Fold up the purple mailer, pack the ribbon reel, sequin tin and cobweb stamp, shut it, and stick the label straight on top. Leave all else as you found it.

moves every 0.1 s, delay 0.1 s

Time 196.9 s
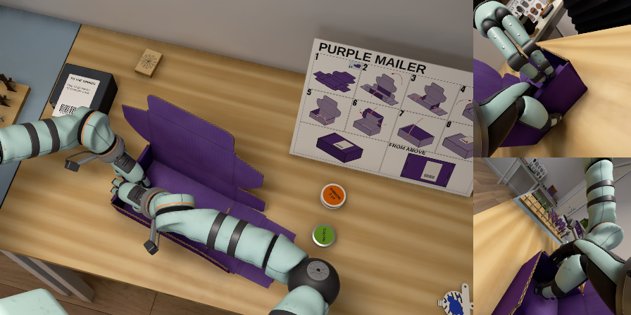C567 R441816360485597521419476554052t512508604i517574605m503571605e532773307 L439832376494600505414492551004t513467603i518451603m504451603e372751352

R511482495m500499500e508476503 L498502500
R520474489i500514504m500498500e519476495 L497500499500500501500
R526476485i501525507m500498500e525478489 L494500495500496501500
R527479486i500526506 L490501490500492501500
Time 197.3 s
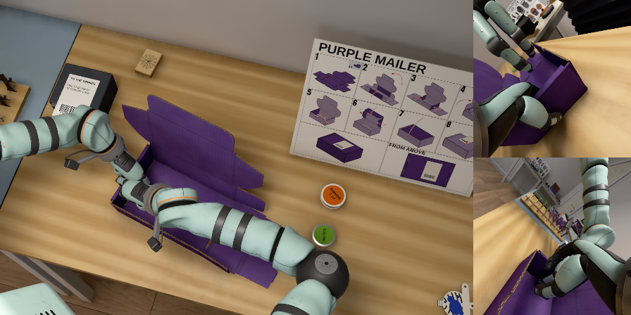C567 R447810359489598518418481554037t512508604i519544599m503572605e537765307 L439831377493600504414492551004t513466603i518450604m504450604e372750352

R517486490i499515502m500499500 L487501488500490500500
L486501489500489500500
L486501489500489500500
L488501490500490500500
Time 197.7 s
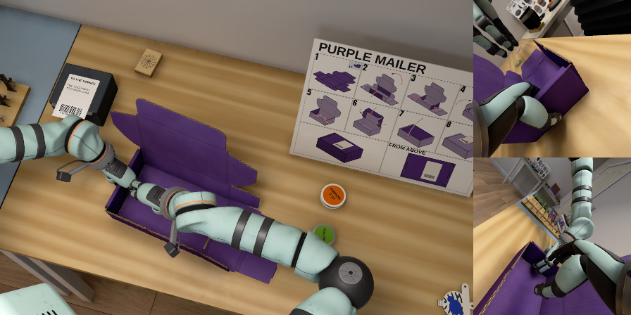C567 R454804355490598518418482554050t512508604i518570606m503571605e544760303 L434831372492600504408491538004t513466603i518450604m504449604e364747350

L493501493500494500500
hold
hold
hold
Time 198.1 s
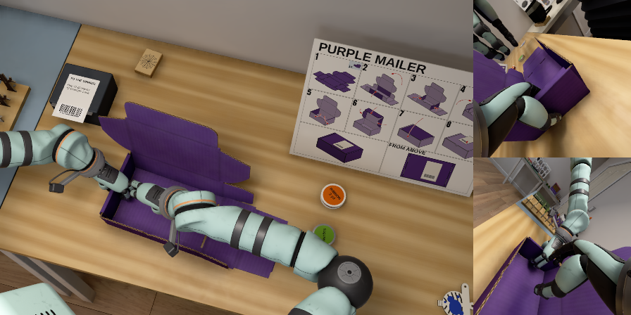C567 R454804355490598517418482554050t512508604i518570606m503571605e543760303 L431831370492600503405492529004t512466603i518450604m504449604e359745349

hold
L500501498500495501500t504481491m500507497
L500501498500490501500
L500501498500493500500
hold
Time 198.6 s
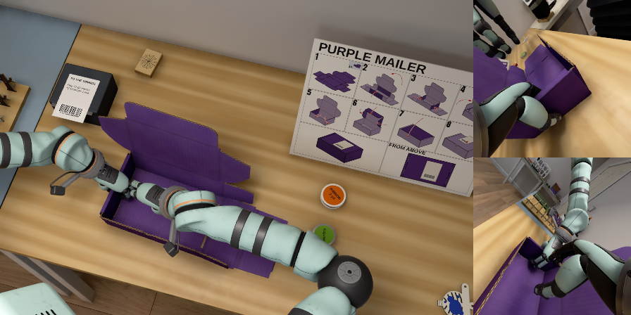C567 R454804355490598517418482554050t512508604i518570606m503571606e543760303 L431831370492600502403491521004t512467603i518451603m504449604e359743349

hold
L500501498500495501500
L500501498500490501500
L500501498500493500500t506480490
